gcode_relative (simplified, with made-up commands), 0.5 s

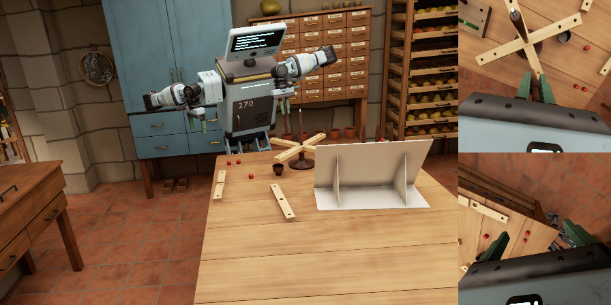R 313 -394 1027, 0 0 -100, -94 -34 0, 110. L 445 49 1073, 24 0 -97, -12 -99 -4, 17. Base. Camera 2060 -695 1567, -90 23 -36, 29 95 -11

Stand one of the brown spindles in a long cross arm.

T2 G91 G1 X-9.6 Y-18.9 Z-4.2 A-1.4 B-0.8 C-2.5 S0.0
